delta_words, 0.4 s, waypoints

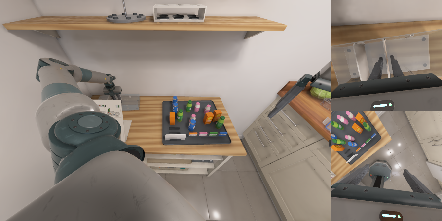R 389 265 183, 0 100 0, 71 0 -71, 128. L -424 674 738, -2 99 17, 100 0 8, 28. Base. Head 45 47. Camera 721, 0 73 68, 100 0 0

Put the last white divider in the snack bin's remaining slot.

R right 0 tipaway 0 L right 8 up 62 near 6 cw 1 B500500500 E499500
